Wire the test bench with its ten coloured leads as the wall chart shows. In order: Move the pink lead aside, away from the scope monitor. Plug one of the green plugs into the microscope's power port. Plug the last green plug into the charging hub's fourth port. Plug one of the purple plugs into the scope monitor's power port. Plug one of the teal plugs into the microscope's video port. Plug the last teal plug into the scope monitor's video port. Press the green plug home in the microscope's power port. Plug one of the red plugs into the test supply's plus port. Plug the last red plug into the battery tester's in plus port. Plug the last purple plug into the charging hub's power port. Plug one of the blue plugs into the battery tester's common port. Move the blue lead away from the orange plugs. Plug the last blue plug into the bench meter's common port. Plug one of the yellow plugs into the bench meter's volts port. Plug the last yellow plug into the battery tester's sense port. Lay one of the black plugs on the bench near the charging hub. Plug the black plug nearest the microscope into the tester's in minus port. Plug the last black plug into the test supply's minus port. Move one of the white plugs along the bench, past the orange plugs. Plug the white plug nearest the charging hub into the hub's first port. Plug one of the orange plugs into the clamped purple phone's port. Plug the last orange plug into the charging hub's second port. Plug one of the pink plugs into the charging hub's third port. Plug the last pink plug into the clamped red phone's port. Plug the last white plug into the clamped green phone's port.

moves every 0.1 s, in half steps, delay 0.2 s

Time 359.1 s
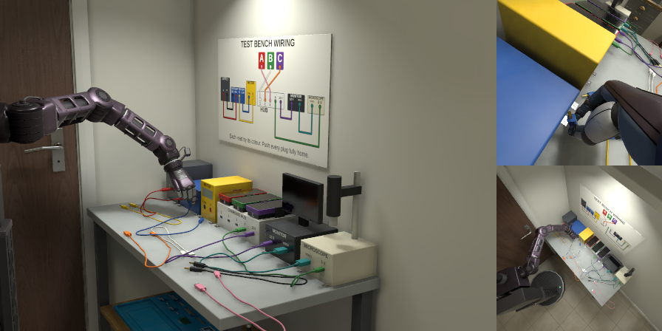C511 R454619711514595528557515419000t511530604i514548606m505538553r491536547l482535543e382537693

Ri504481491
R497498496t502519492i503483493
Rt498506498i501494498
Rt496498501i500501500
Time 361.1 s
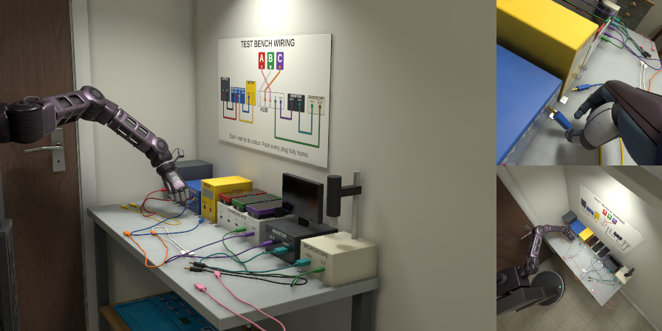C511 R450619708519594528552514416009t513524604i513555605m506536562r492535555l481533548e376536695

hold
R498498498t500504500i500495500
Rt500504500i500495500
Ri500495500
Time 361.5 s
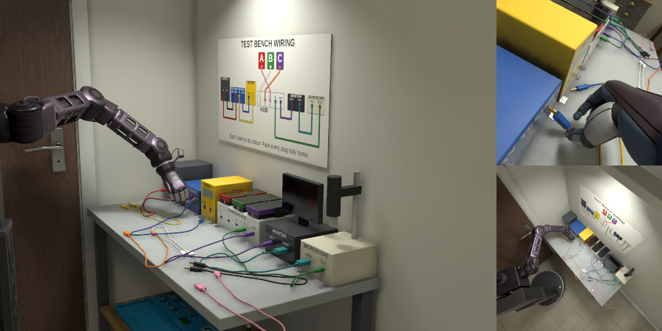C511 R449619708520594527551514415004t513527604i513551605m506536562r492534555l482533549e376536695

Rt500504500i501495500
Rt500504500i501495499
Rt500504500
Rt500504500i500498500
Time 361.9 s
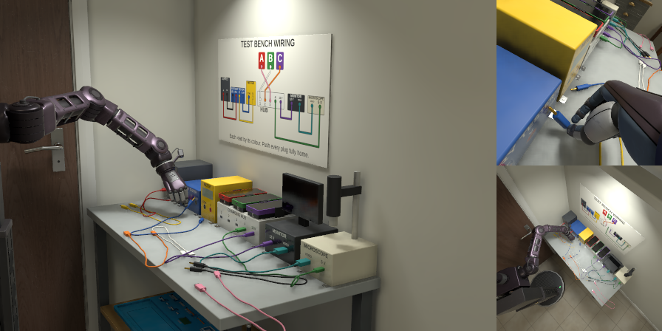C511 R449619708520594527551514415000t513531604i514546606m506536562r492534555l482533550e376536695

R500498500t500503500
R503498504500502500500t500507497i501492497r500500499
R505498503500506500500t502517493i504482492m500500498r500500498l500500498
R504498501500510500500t502519492i504481491m500500497r500500497
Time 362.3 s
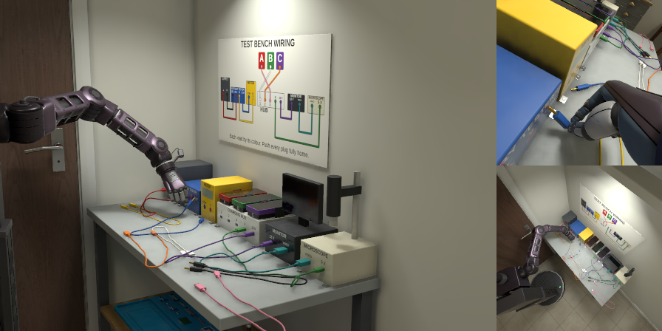C511 R449619708520594527551514415000t513534605i514544606m506536562r492534555l482533550e376536695

R505498503500510500500t501509497i501491497l501500498
R503498506500510500500t501503499i501497499m500500497r500500498l501500498
R503498506500508500500m500500497r500500498l500500498
R504498501502506500500t502512495i502488495
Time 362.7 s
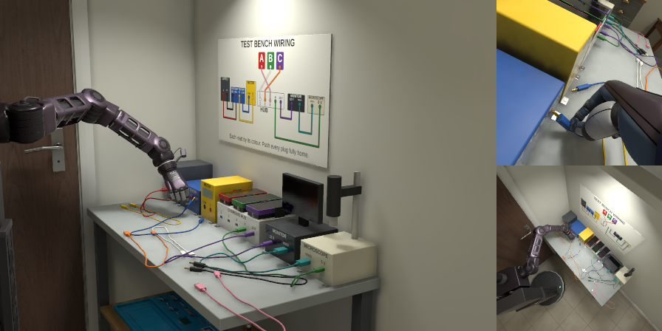C511 R451619709521594526546514412000t511535604i514542605m506536559r492533553l482533548e377538695

R504498499502504500500t502511497i502492497m500501498r500501498l500501499
Rt502508498i501497499m500501500r500501499
Rt502507498m500500502r500501501l500500501
Rt502505499i499500500m500500503r500500502l500499502
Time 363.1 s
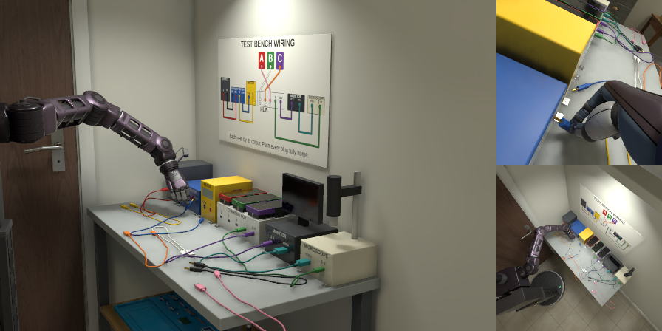C511 R451619710522594526542514411000t511533604i515540604m506536556r492533551l482533546e379540694

Rm500500504r500500503l500499503
Rt502507498i500497499
R495500497498494500500t503512497i501492497m500500501r500500501l500500501
R489502494498486498500m500500498r500500498l500500499
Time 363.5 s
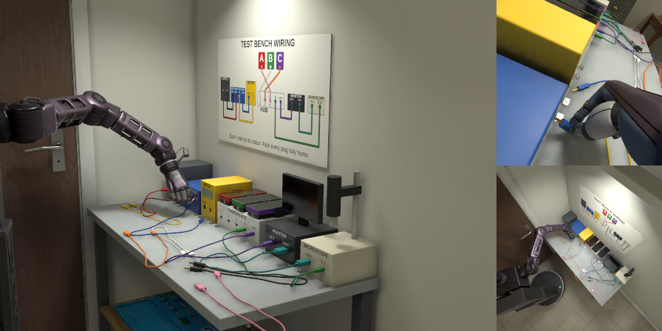C511 R452619710522594526542515410000t511533605i515542605m506537559r492534552l482533547e379540694

R483504493495480497500l501500498
R482504491495476497500t502506498i500497499
R482506491495476497500t502505498m500500501r500500501l501500500
R482508489498478498500t502507498i500494498l500500501
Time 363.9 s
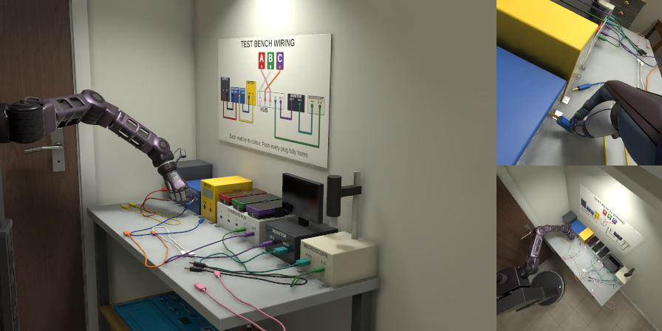C511 R450620710521594526549512414000t511535605i515542605m506537559r492534552l482533547e376539695

R480510491498484498500t503514495i502488495m499500500r500501500l500501500
R480514491498492498500t503517493i503485493m500500498r500501498l500501499
R483520493m500500497l500500498
R487522494t505523490i503479489r499500498l500500498
